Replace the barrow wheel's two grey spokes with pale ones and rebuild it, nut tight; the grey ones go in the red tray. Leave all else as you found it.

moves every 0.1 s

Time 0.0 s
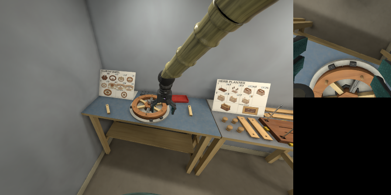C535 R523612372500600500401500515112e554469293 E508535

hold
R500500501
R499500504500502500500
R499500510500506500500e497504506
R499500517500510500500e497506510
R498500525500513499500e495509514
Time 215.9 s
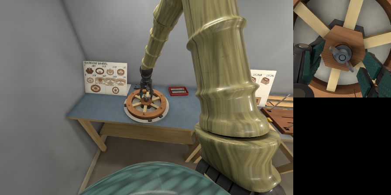C543 R497639405500600500400500504068e525481343 E476543

R500500500500441500500
R500500499500441500500e546510514
R500500499500442500460
R500500500500459500460
R499500500500483500460
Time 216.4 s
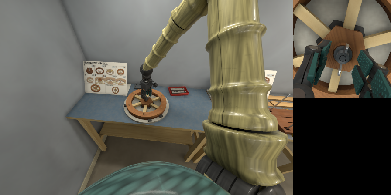C543 R497638405500600501437500422037e547486349 E476543

R498499499500497500460
R499499499500501500473
hold
hold
R500500499500516500500
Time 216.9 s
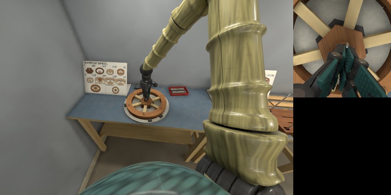C543 R497638405499600501435500424003e548486350 E476543

R500500499500538500500
R500500499500550500500
R500500500500553499500
R501500500500553499500
R501500499500553500500e464496489
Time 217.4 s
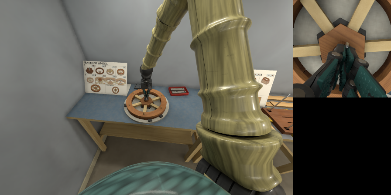C543 R497638405500600501400500507003e529482344 E476543

R501500499500553500500
R501500500500553500500
R500500500500542499500
R500500500500527499500
R500500500500518500500
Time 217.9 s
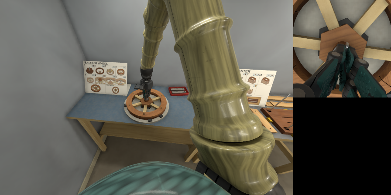C543 R497638405500600500431500573003e514481339 E476543

R500499500500516500500
R500500499500516500500
R500500499500516500500
R500500500500516500500
R500500500500516500500
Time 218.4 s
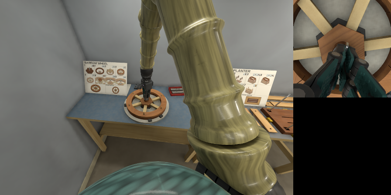C543 R497639405500600500456500590003e507482337 E476543

R500499500500516500500
R500499500500516500500
R500499500500516500500
R500499500500517500500e490502497
R500499500500514500500
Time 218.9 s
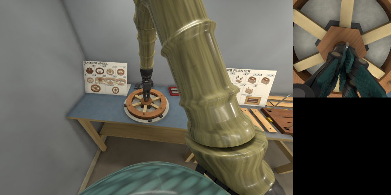C543 R497639405500600500481500598003e502483335 E476543

R500499500500510500500
R500500500500500500500
hold
hold
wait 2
R500500500500500500524
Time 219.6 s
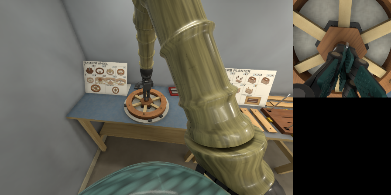C543 R497639405500600500483500598003e501483335 E476543

hold
hold
hold
hold
hold
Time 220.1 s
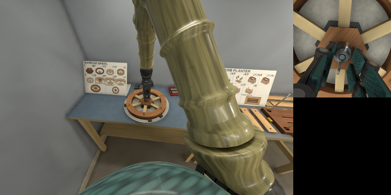C543 R497639405500600500483500599030e501483335 E476543

R500485499500498500500
R500470499500495500540
R501455495500485500540
R502447489500474500540
R507446480500467500534
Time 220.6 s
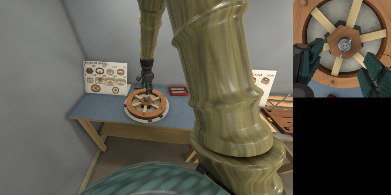C543 R498618402500600501456499590070e507472324 E476543

R511451469500464500500
R513464458499463500500
R514476453499464500500
R512488460499466500500e545483478
R509496471499470500500e538491489
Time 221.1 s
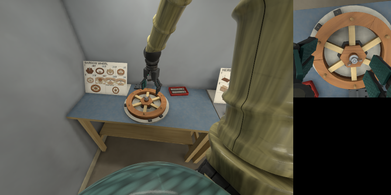C543 R505603382499600501410499543090e531457306 E476543

R505500485499482500500e521496496
Re506499500
hold
hold
hold
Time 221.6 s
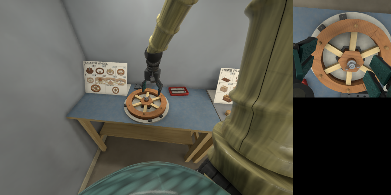C543 R505604379499600500406499534090e536456304 E476543

hold
hold
hold
R500500499
hold
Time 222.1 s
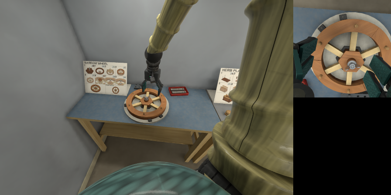C543 R505604379499600500406499534090e536456305 E476543

hold
hold
hold
hold
hold
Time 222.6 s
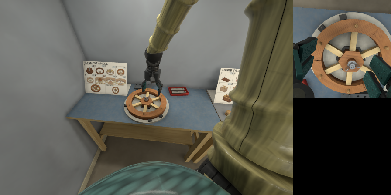C543 R505604379499600500406499534090e536456304 E476543

hold
hold
hold
hold
hold
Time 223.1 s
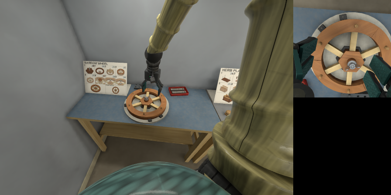C543 R505604379499600500406499534090e536456304 E476543

done
